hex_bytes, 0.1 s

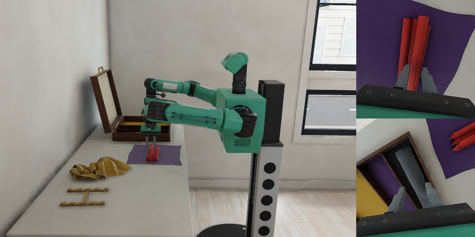R -169 513 2039, -1 100 0, -27 -1 -96, 45. L -149 625 1752, 0 100 1, -100 0 -2, 28. Base. Camera 686, 0 25 97, 100 -2 0

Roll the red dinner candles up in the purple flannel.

7FC86B8218018018E89D582C81A7EB800800800BF6800800800
